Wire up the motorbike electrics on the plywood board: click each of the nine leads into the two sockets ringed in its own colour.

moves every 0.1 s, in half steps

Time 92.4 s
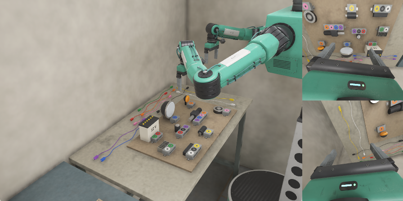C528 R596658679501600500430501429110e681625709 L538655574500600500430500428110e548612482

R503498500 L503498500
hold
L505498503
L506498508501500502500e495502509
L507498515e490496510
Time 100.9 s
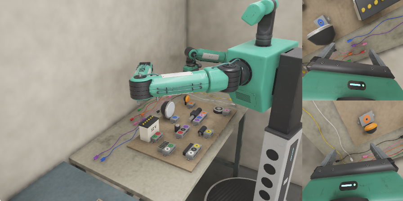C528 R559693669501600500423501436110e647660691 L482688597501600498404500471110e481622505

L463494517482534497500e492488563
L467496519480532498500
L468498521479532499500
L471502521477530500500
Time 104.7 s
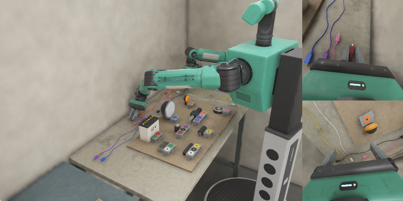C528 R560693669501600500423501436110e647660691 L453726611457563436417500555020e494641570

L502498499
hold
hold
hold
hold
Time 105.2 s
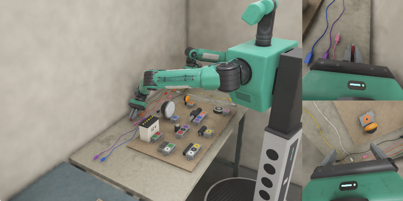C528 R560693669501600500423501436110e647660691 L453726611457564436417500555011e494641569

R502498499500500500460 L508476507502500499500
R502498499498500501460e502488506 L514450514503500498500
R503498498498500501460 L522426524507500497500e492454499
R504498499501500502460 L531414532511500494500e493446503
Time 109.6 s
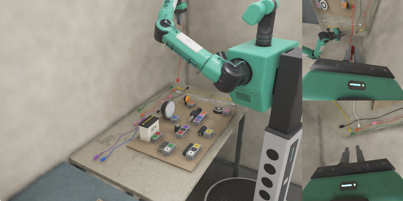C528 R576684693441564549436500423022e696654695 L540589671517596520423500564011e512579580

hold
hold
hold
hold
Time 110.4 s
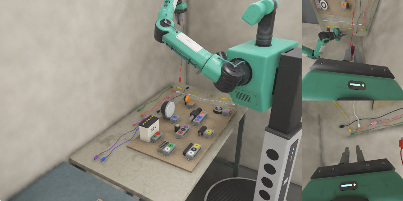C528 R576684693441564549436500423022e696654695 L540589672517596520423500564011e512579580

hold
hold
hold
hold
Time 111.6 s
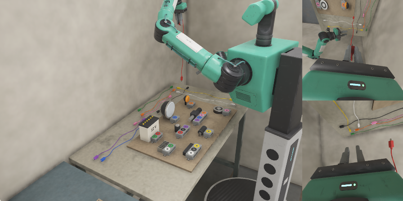C528 R576684693441564549436500423022e696654695 L540589672517596520423500564011e512579580

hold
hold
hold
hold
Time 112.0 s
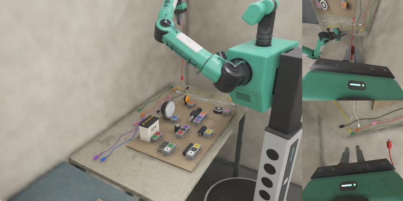C528 R576684693441564549436500423022e696654695 L540589672517596520423500564011e512579580

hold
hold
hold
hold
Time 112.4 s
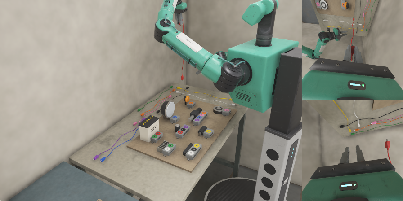C528 R576684693441564549436500423022e696654695 L540589672517596520423500564011e512579580

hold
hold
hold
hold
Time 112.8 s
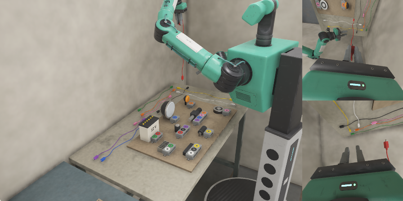C528 R576684693441564549436500423022e696654695 L540589672517596520423500564011e512579580

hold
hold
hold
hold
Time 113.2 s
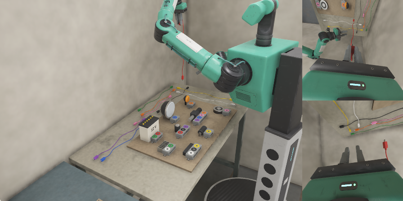C528 R576684693441564549436500423022e696654695 L540589672517596520423500564011e512579580

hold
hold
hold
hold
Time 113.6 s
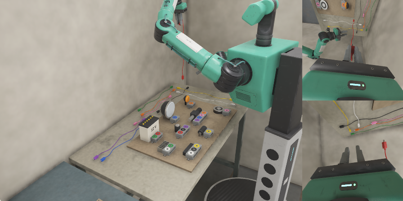C528 R576684693441564549436500423022e696654695 L540589672517596520423500564011e512579580

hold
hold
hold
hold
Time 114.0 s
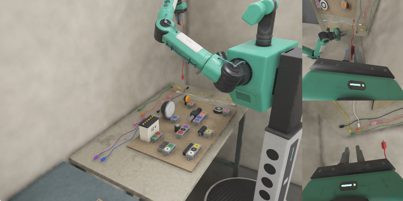C528 R576684693441564549436500423022e696654695 L540589672517596520423500564011e512579580

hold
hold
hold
R488498484499504496520
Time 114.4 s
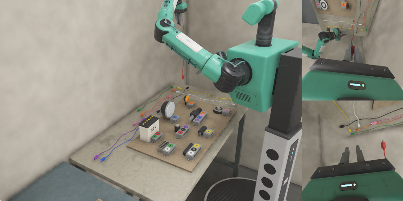C528 R576684693441564549436500423022e696654695 L540589672517596520423500564011e512579580

R475500469497508493500
R461502454493512491500
R452502443490516490500 L498498494
R446502436488520489500
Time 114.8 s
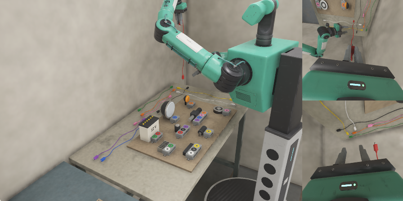C528 R568685685449570550430500429042e679658696 L540589671517597520423500564011e512579580

R443502435487520487500
R440504438487518487500
R439504449488518489500e387482483
R441502481491514492500e418452497
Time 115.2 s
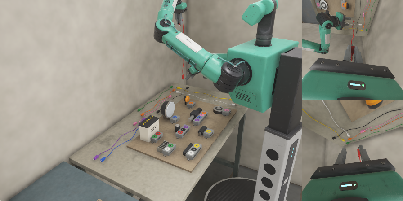C528 R555686673463579549420500440042e653659693 L540589671517596520423500564011e512579580

R450498514495508497500e453454502
R467498526
R482496522
R493496511
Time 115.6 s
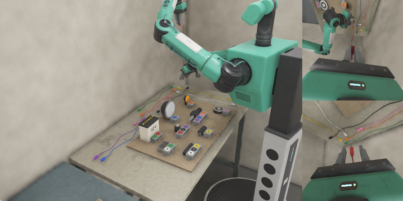C528 R547686677466581549418500443042e646653693 L540589671517596520423500564011e512579580

R498498501500500500500
hold
R502498499
hold
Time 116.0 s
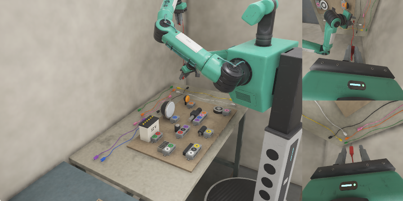C528 R546686677467581549418500443042e646652693 L540589671517596520423500564011e512579580

R502498499
hold
hold
R499496506500500500494
R500496513498500501482
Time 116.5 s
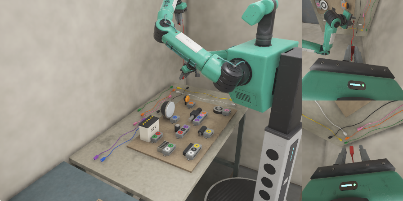C528 R546686678466581549418500443042e646652693 L540589671517596520423500564011e512579580

R500496510
R501498502500500500500
hold
hold
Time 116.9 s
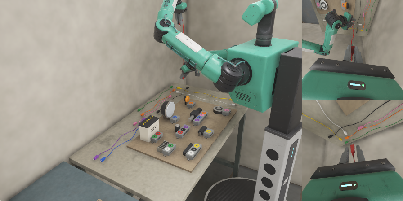C528 R546686680466581548418500443024e647652694 L540589671517596520423500564011e512579580

R500496497500500500476
hold
R502498499
hold
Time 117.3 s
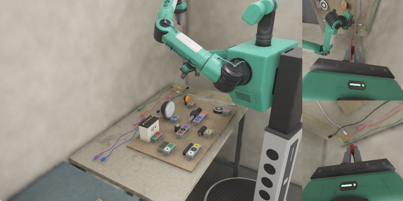C528 R546686679466581548418500443011e647652694 L540589671517596520423500564011e512579580

hold
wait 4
B498501503
B492505513
B483510527
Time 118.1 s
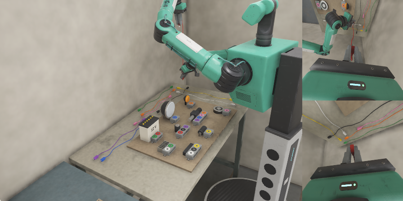C528 R545686678465581547419499442011e645652692 L539589670516597520422500562011e511578576

B474515541
B466519553
B460522562
B456525570
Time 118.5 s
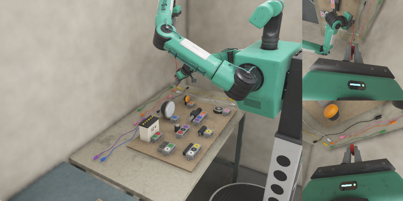C528 R532686651460581543427500432011e627652676 L527589642514596522415500552011e512578541

B454526574
B453525574
B454524572
B457523567
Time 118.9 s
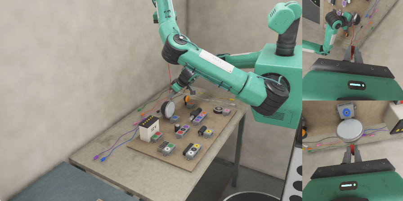C528 R516686597451581532445500416011e605652649 L514589587508596525405500530011e522579492

B463521559
B470518548
B478513536
B487508522
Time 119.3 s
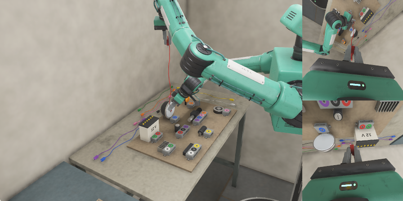C528 R514685563447581525458500409011e594652627 L513589552504596527401500516011e535579460

hold
hold
hold
hold
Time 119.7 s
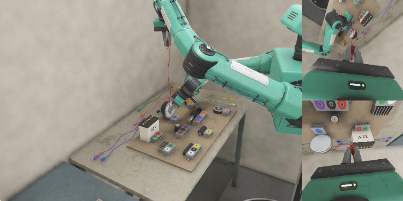C528 R513686561446581523460500409011e593652625 L513590551504597526401500514011e536579458

hold
hold
hold
hold
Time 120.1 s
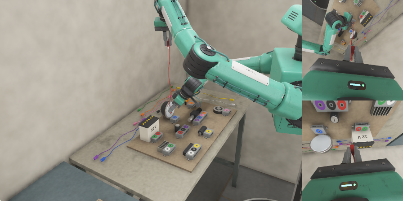C528 R514686560446581524460500409011e593652625 L513589550503596526401500514011e536578457

R507502499500496500500 L500514510502494499500
R515506496501490502500 L501530517504486499500
R520510497501486502500 L502548524506478501500
R523512494500484500500 L499558531506472501500
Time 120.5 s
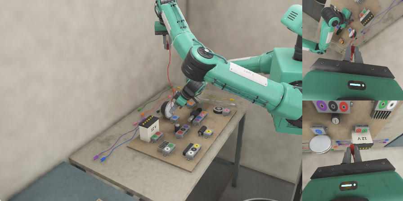C528 R516687560444580521465500406011e595652627 L513595554501596529400500505011e535582457

R528514493500480500500 L499566537507468499500
R531516493501478502500 L498568540508466501500e489526506
R532520495500478503500 L497570541510466503500e491524507
R532524492500476503500 L498570540510468503500e492526512
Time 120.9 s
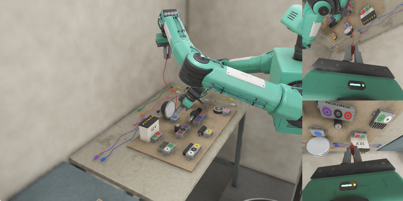C528 R522691559441580512480500402011e600654632 L512610563493594533402500480011e533587458

R532536492501476502500 L498572540507468502500
R529548495501478502500 L497572538507466502500
R522550495498484501500 L497570541508466504500
R515550496500490500500 L497568538508468504500
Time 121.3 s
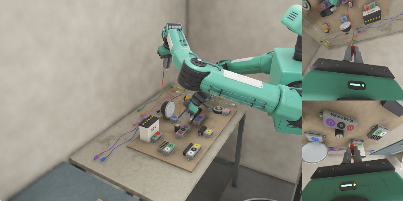C528 R528701558439579503496500400011e607657637 L511626572483592535410500457011e532593462

R507544497 L498560532507472505500e500516528
R503536498500498500500 L497548525505476503500
R503524498 L499534518504482502500
R503514498 L502524512502488503500
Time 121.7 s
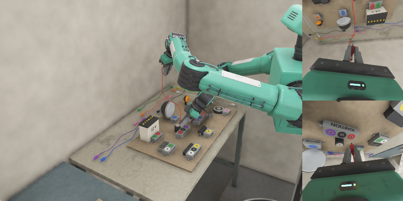C528 R528708558439579501498500400011e609661636 L511636578475590535418500442011e532596467

R502508499
hold
hold
L502498496
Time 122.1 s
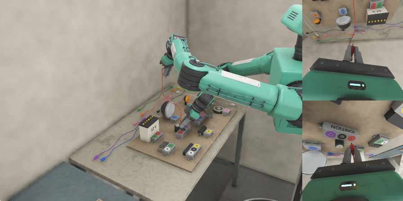C528 R529710558439579501498500400011e609662636 L511639579473590535421500439011e532596467

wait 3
R500498497
L501496494
hold
R502498496 L500498497
